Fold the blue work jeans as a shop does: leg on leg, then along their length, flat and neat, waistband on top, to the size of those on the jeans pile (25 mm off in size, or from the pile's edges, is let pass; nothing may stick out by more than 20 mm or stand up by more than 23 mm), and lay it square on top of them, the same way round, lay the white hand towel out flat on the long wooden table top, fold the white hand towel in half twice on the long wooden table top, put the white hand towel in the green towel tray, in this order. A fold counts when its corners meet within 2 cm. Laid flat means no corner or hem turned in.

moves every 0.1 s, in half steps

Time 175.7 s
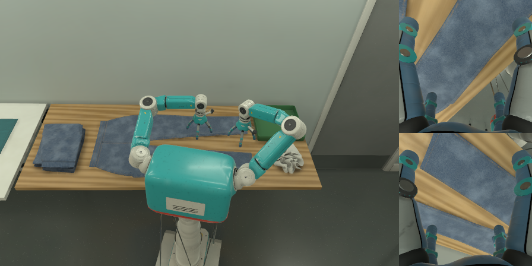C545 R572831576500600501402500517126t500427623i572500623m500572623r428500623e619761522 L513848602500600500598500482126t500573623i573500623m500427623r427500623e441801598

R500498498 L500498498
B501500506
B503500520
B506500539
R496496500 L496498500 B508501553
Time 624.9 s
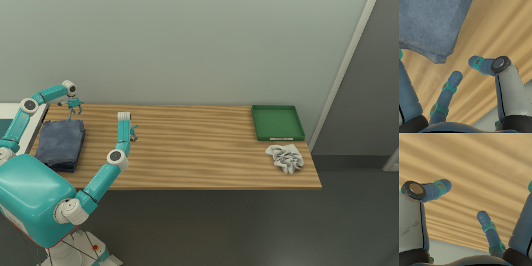C545 R405872603499598517407493535050t500468623i596500609m500532623r404500608e408828522 L307879667500600500403500522016t500514623i596500608m500485623r407500612e267818607

L500496498
hold
L500498498
L500502500
L500508500
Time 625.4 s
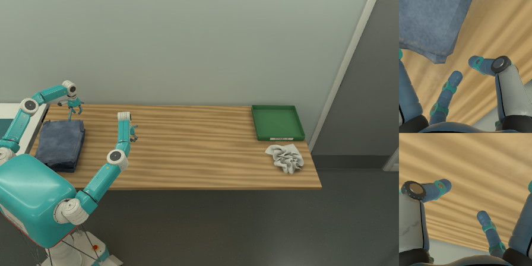C545 R405872603499598517407493535050t500468623i596500609m500532623r404500608e408828522 L307880667500600500403500522016t500514623i596500608m500485623r407500612e267819607

L500514500
L502520500
L504524500
L504526500502500498500
L502526500
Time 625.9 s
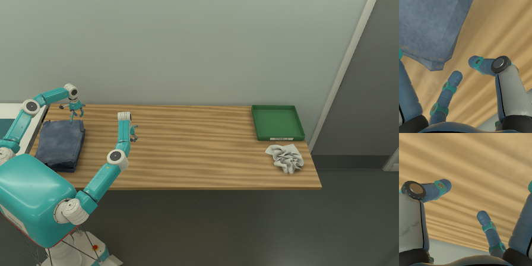C545 R405872603499598517407493535050t500468623i596500609m500532623r404500608e408828522 L308887667500600500403500522016t500514623i596500608m500485623r407500612e268821607

L502522498
L504516496
L503512494
L501508494
hold
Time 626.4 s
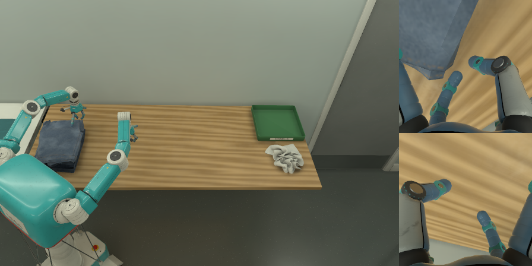C545 R405872603499598517407493535050t500468623i596500609m500532623r404500608e408828522 L309891666501600500403500523016t500514623i596500608m500485623r407500612e267823608

L498498498
hold
hold
L500498496
hold
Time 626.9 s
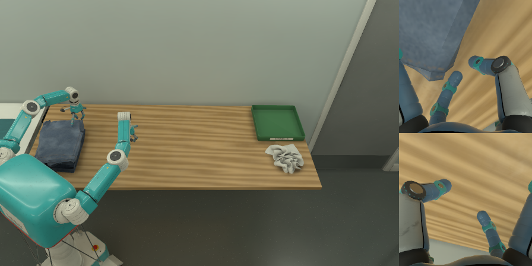C545 R405872603499598517407493535050t500468623i596500609m500532623r404500608e408828522 L309891666501600500403500522016t500514623i596500608m500485623r407500612e267823608

L499496494
L499496492
L499496490
L499496488
L499496488500500502500
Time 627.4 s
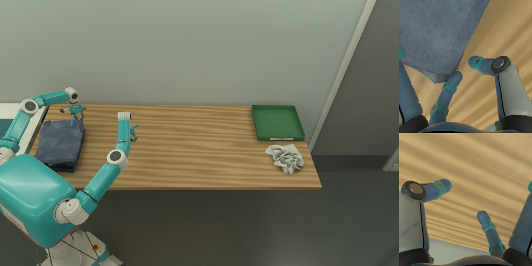C545 R405872603499598517407493535050t500468623i596500609m500532623r404500608e408828522 L309891664501600500403500522016t500514623i596500608m500485623r407500612e265821608

L501498486
L501498486
L499496488
L499496488
L499496490
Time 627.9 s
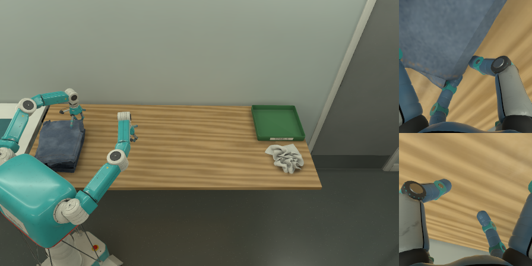C545 R405872603499598517407493535050t500468623i596500609m500532623r404500608e408828522 L309891661500600500403500522016t500514623i596500608m500485623r407500612e264819607

L499498490
hold
L500496496
L500496496
hold
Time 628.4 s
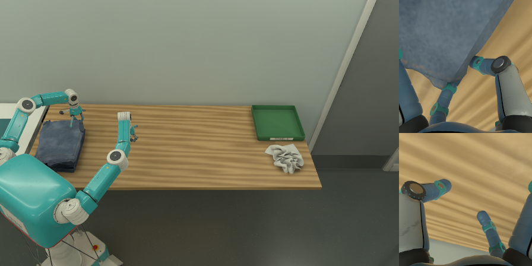C545 R405872603499598517407493535050t500468623i596500609m500532623r404500608e408828522 L309891660500600500403500522016t500514623i596500608m500485623r407500612e263818607

hold
L498496500
L498496504
L499496508
L499494512
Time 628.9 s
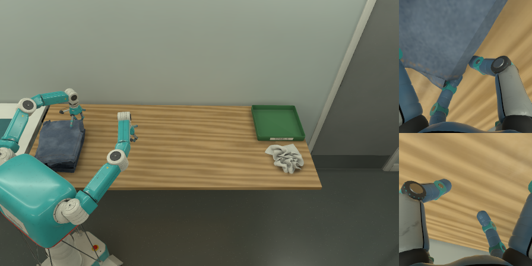C545 R405872603499598517407493535050t500468623i596500609m500532623r404500608e408828522 L308891661500600500403500522016t500514623i596500608m500485623r407500612e263819607

L500490516
L500486516
L497482514
L497478510
L497474506
